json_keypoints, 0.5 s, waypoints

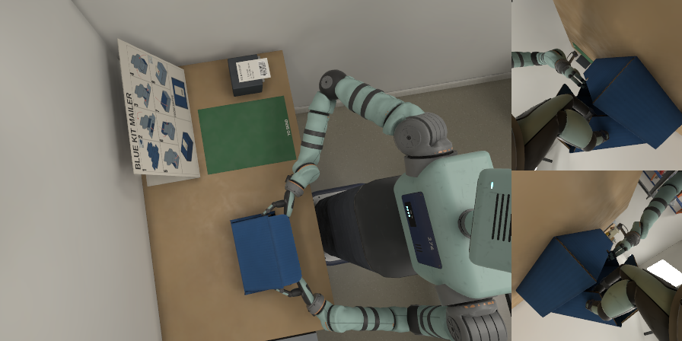R 460 -106 100, 99 16 0, -16 99 0, 0, tips 12 32 103, 17 42 105, 3 43 104. L 463 110 105, 98 -18 1, 18 98 0, 0, tips 13 -29 104, 18 -41 105, 7 -41 106. Base. Camera 516 -93 1209, -5 -15 -99, -98 18 2
{"right": {"points": [341.8, -125.1, 100.1, 461.9, -116.3, 100.3, 458.8, -96.6, 100.2], "thumb": [12.1, 32.0, 103.1], "index": [16.6, 42.0, 104.7], "middle": [3.4, 43.0, 104.2]}, "left": {"points": [345.3, 132.2, 104.1, 465.1, 119.9, 105.5, 461.4, 100.2, 105.5], "thumb": [12.5, -29.3, 103.5], "index": [18.5, -40.9, 105.1], "middle": [6.6, -41.0, 105.7]}, "base": [0.0, 0.0, 0.000]}

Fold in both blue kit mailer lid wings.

{"right": {"points": [341.9, -125.0, 99.6, 462.0, -116.3, 99.7, 458.9, -96.6, 99.6], "thumb": [14.2, 47.7, 96.8], "index": [16.4, 29.1, 98.6], "middle": [3.8, 38.2, 101.6]}, "left": {"points": [345.8, 132.7, 103.6, 467.5, 130.4, 104.7, 460.0, 90.6, 104.8], "thumb": [12.3, -19.0, 104.0], "index": [18.9, -56.2, 104.9], "middle": [7.8, -56.1, 106.1]}, "base": [0.0, -0.1, 0.000]}
